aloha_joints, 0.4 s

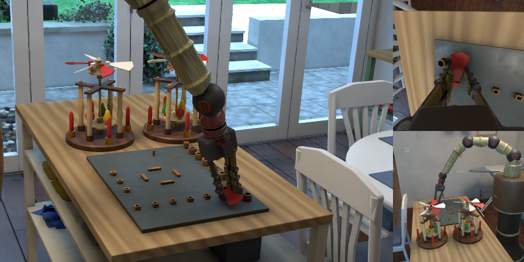R joints 31 58 20 69 27 20 36, 698 -352 845, 29 0 -96, -96 3 -29, 27. Torso joints 381. Base. Camera -308 -1543 1561, 56 75 -33, 81 -58 5
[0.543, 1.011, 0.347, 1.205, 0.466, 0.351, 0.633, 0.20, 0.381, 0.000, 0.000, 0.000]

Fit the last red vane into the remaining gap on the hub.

[0.542, 0.975, 0.351, 1.230, 0.469, 0.349, 0.630, 0.17, 0.381, 0.000, 0.000, 0.000]
